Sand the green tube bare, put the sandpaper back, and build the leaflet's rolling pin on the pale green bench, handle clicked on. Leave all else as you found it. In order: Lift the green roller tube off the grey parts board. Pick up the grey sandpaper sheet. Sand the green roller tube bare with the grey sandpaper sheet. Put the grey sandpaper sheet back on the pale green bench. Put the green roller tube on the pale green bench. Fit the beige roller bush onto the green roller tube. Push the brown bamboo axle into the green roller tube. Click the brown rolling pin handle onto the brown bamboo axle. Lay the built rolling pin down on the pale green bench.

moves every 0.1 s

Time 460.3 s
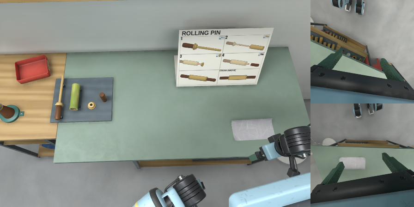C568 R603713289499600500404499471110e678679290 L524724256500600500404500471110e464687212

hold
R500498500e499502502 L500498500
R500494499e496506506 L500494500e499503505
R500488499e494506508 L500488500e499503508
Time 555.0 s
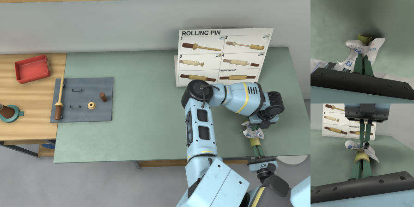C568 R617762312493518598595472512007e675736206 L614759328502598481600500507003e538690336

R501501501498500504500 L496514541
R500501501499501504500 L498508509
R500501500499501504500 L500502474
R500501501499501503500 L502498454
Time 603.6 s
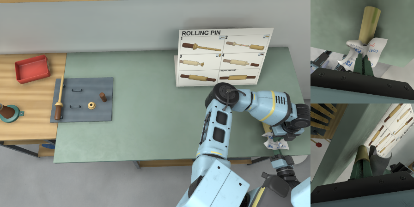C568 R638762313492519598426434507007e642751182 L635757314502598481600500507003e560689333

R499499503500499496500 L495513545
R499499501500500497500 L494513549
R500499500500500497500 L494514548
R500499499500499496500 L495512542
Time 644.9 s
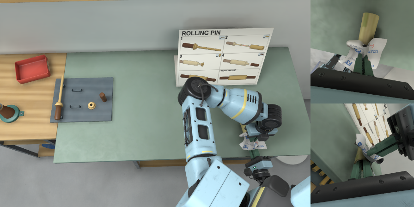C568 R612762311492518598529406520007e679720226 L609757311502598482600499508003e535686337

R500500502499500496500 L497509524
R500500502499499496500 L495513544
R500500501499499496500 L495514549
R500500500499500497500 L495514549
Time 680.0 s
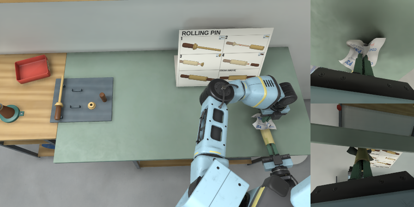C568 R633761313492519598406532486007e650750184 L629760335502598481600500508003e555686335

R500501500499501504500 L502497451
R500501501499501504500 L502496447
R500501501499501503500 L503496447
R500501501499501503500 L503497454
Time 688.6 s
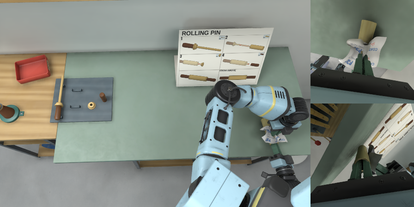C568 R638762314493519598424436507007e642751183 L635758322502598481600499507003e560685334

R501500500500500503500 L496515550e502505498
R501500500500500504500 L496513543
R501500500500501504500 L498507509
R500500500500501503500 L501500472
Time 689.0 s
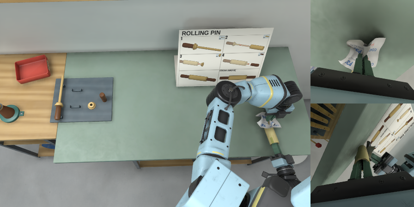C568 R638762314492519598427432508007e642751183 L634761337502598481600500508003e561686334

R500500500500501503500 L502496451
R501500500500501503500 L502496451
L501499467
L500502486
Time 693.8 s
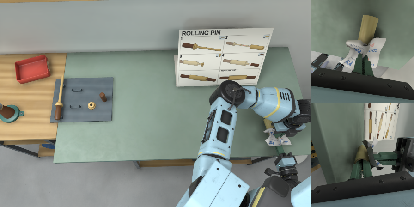C568 R641762314492519598481403517007e636751184 L638758320502598481600500507003e563685333

R501499501499501503500 L496515550
R501500500500501503500 L496515550
R501500500500501504500 L496514543
R502500500500501504500 L499507509
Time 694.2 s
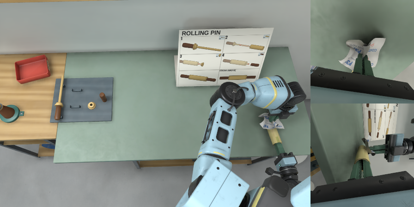C568 R641762314492519598486403518007e635751184 L637761338502598481600500508003e564686333

R501500500500501504500 L501500473
R501500500500501504500 L503496452
R501500501500501503500 L503496451e501497500
R501500501500501502500 L502499467e503497500
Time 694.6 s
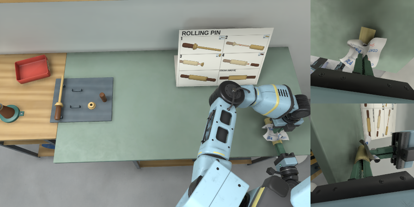C568 R642762313492519598491402518007e635751184 L638758321502598482600500507003e563685333

hold
hold
L499504497
hold
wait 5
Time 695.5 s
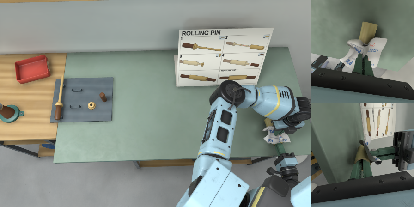C568 R642762313493519598492402518007e634751184 L639758320502598482600500508004e564685333

hold
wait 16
R499500502500499497500 L500501478
R498500502500499495500 L501498464
R498499501500499494500 L499502488
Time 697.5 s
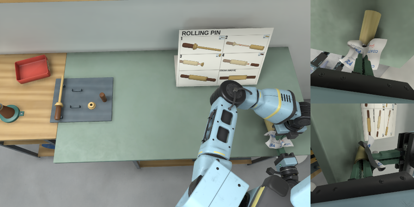C568 R642762313493519598488402518007e635751183 L639756313502598482600500508003e564684333

R498499501500499493500 L497509525
R498499502500498493500 L495513547
R498499501500498494500 L495514550
R499499500500499494500 L495515549
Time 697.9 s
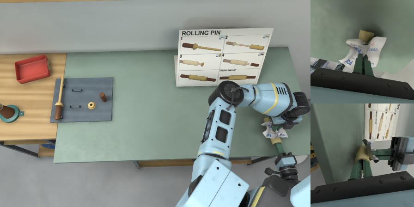C568 R641762314492519598479404517007e636751184 L638759328502598481600500507003e563686333

R499500499501499494500 L495514542e504503498
R499500499501499494500 L496507509
R500500499501498493500 L499500473
R500500500501498493500 L501496451
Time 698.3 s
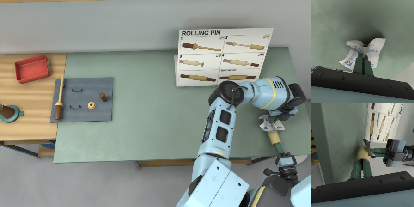C568 R640762314493519598471406516007e637751183 L637760335502598481600500508003e563686333

R500500501500499494500 L501495447
R499500501500499494500 L501495448
R499500501500499494500 L500496454
R499500501500499494500 L498503488e501499499
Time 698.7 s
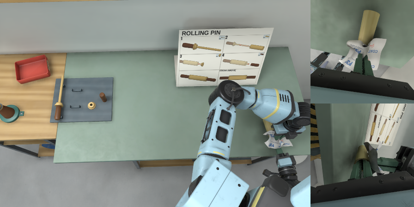C568 R640762313492519598461409514007e638751183 L638756313502598482600499508003e563685333

R499499501500499494500 L496510524e497501500
R499499503500499493500 L495514547e495504501
R499499501500499493500 L494514550e497506500
R499499500500499494500 L494515550e500507499
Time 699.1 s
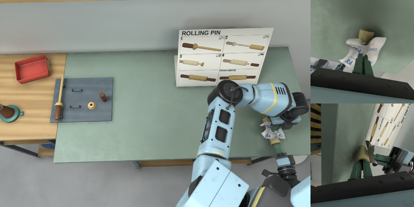C568 R639762314493519598452413513007e639751183 L636759328502598481600500507003e562685334

R499499499500499494500 L494514543e503506498
R499500499501498494500 L496507509
R499500499501498494500 L499500472
R499500499501499494500 L501496451
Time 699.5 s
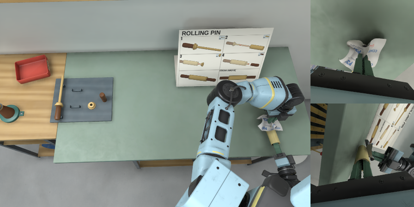C568 R639762314492519598444418512007e640751183 L635760333502598481600500508003e561685334

R499500500501499494500 L501495447
R499500501501498494500 L501495448
R499500502500498494500 L501496454e506498498
R499500502500499493500 L499502488e502499499
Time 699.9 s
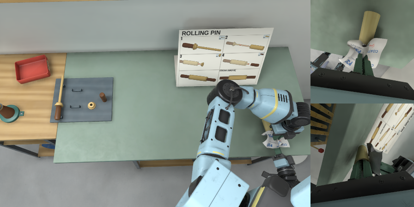C568 R639762313492519598436423510007e641751182 L636756313502598482600500508003e562684334

R498500502500499493500 L497510524e497503500
R497499502500499494500 L495514546e494505501
R498499501500498494500 L495514550
R498499500500498494500 L495515551
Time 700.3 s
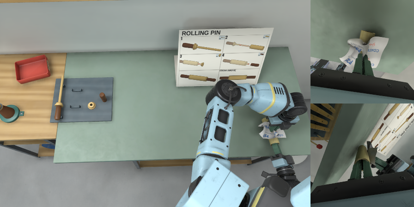C568 R638762314493519598429430508007e641751183 L634759328502598481600500507003e560685334

R498499500500498494500 L496514543
R498500500500498494500 L497507509
R498500500501498494500 L499500471
R498501499501498494500 L501496451e497496502
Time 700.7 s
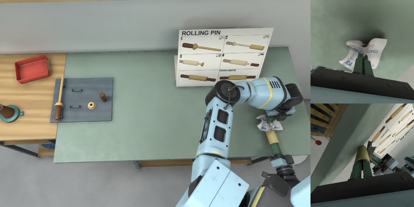C568 R638762314493520598422437507007e641751183 L634760333502598481600500508003e560686334

R498500500501498494500 L501495447e500496501
R499500501501498494500 L501495446e504498500
R499500502500498494500 L500496454
R499500502500498494500 L498502488
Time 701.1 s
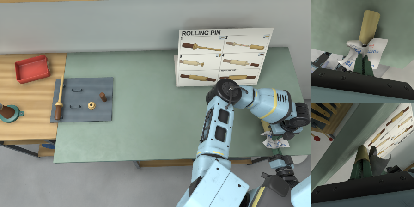C568 R637762313493519598417445504007e643751182 L635756312502598482600499508003e561684334

R498499502500498494500 L496509526
R498499502500499494500 L495513547
R499499500500499494500 L494514551
R500500499500499494500 L494515549
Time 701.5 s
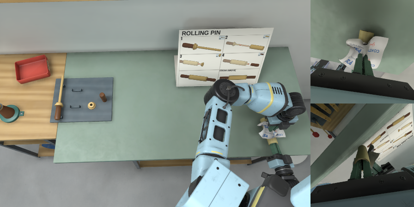C568 R637762314493519598413451503007e643751183 L634759325502598481600500507003e559685335

R500500499500499494500 L495513542
R499500499500499494500 L497507509e500500500
R499500499501498493500 L499500472e497496501
R499501499501498493500 L500496451e497497501
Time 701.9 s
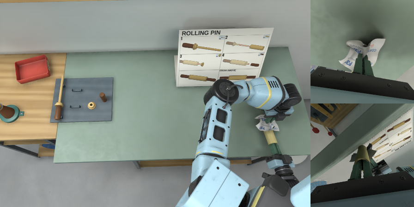C568 R636762313492519598408461501007e644751183 L632760333502598481600500508003e558685335

R500500501501499494500 L500496450e500499500
L500499468
L499503487
L498504496
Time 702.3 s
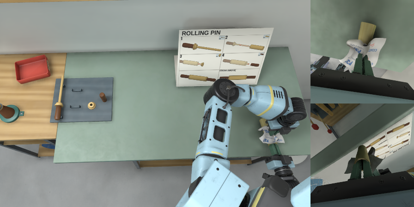C568 R636762313492519598406466499007e645751183 L633758320502598482600499508003e558684335

hold
hold
R501500502
R501500502499500499500 L499504494
R501500502500500497500 L500501477
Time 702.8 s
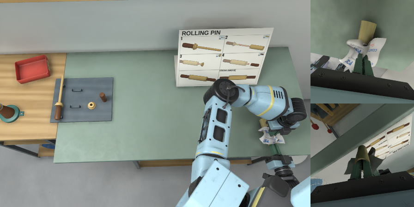C568 R636762313492519598406467499007e645751183 L633757318502598482600499508003e558684335

R500500501500500496500 L500498465
R500500501500500495500 L498503490
R500500502499499495500 L496509526
R500499502499499495500 L494513547
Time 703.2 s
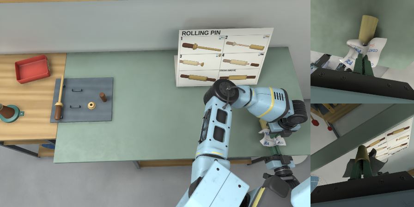C568 R636762313492519598404474497007e646751183 L633757319502598481600499507003e558684335

R499500501500499495500 L494515550
R499500500500499494500 L494515551e500504500
R499500500500499494500 L495514544e503503499
R499500500500499495500 L498508511e500502500
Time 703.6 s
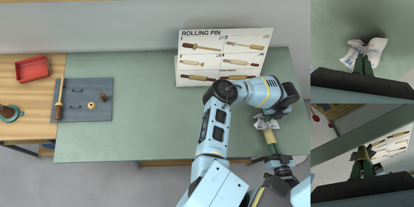C568 R635762314493519598402482496009e646751183 L630761338501598480600500508004e558685335

R499501499500499495500 L500501473e496499501
R499501499500499495500 L502497451
R499501500500499495500 L502495446
R499501501500499495500 L502495446
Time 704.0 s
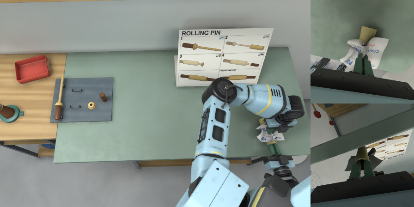C568 R635762313493519598401489495010e646751183 L631758319502598482600500508004e557684335

R499500502500499495500 L501496454
R499500502500498494500 L499502487
R499500502499498494500 L497509526
R498499501499499495500 L496513548e494502501
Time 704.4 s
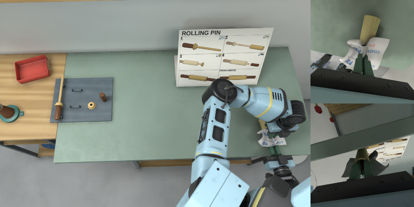C568 R635762313493519598400497493011e647751183 L631758319501598481600500507004e557684335

R498500500500499495500 L495514551e497502500
R498500500500499495500 L496515551e500505499
R498500499500498495500 L497514545
R498500499500498495500 L498507508
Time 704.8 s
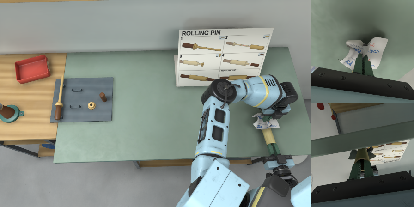C568 R634762313493519598400505492011e647751183 L629761338502598481600500508003e557685335

R498500499500498495500 L499500471
R498500499500498495500 L501496450
R499500500501498495500 L501495447
R499500501501498495500 L501495447e505497499
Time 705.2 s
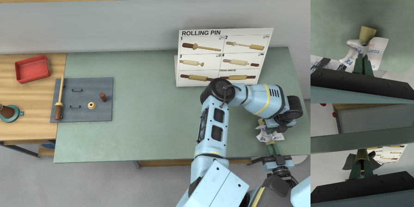C568 R634762313493518598401513490011e647751183 L630758319502598482600499508003e555685336

R499500502500499495500 L501496454e507497499
R499500502499499495500 L499503489e502501499
R499500502499499495500 L496510526e495504500
R499500502499498494500 L494514547e493504501
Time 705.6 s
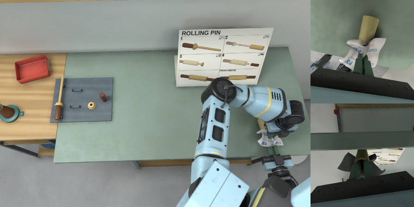C568 R633762313493519598403520489011e648750183 L630758319502598481600499507003e556683335

R499500501500499494500 L494515551
R499500500500499495500 L494515551
R499499500499499495500 L495514543
R499500500500498495500 L498508509
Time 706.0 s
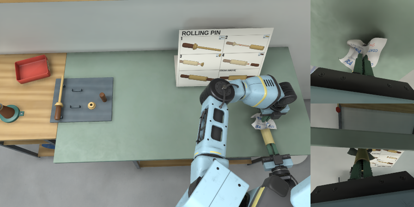C568 R633762313493519598405527488007e649750184 L628761337502598481600500507003e555685335

R499501500501498495500 L500500471
R499500500501499495500 L502496451
R498500500500499495500 L502495447e502497500
R499500501500499495500 L502495447e506497499
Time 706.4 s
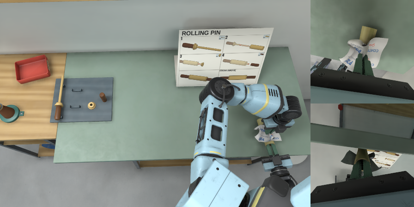C568 R632762313493519598407536487007e649750183 L629758319502598482600500508003e554684336

R499500501500498495500 L502496455e507499498
R499500501500498495500 L499502488e501502499
R498500501500499495500 L497509526e495503501
R498499501499499495500 L495513547
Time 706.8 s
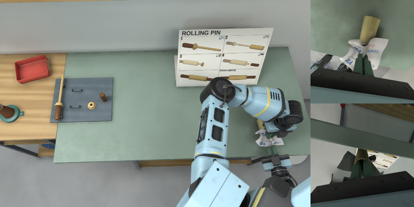C568 R632762313493518598411543486007e650750184 L628758319501598481600500507004e555683336

R498499501499499495500 L495514551
R498500501500498495500 L496514551
R498500500500498495500 L497513543
R498500500500498495500 L499507509
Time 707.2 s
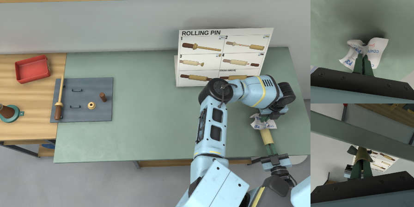C568 R632762313493520598415549484007e650750184 L627761338501598481600500508003e554685336

R498500500500498495500 L501500472
R498500500501498495500 L502496451e499496501
R498500500501498495500 L501496450e502496500
L500499467
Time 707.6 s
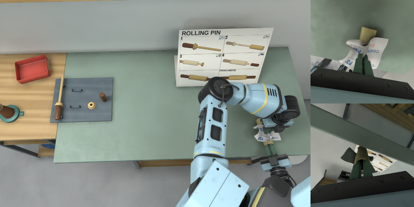C568 R631762313493519598419556484007e651750184 L628758320502598482600500507003e553683336

L500502487
hold
hold
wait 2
R499500502500499498500 L501500477
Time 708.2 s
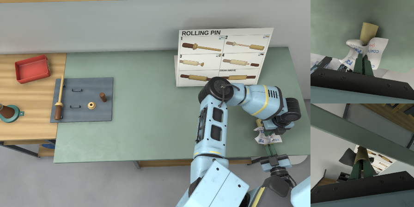C568 R631762313493519598419556484007e651750184 L628758319502598482600500508003e553683336

R498500502500499496500 L501497463
R498499501500499496500 L500502488
R499499501499498496500 L498509526
R499499502499498496500 L496513547
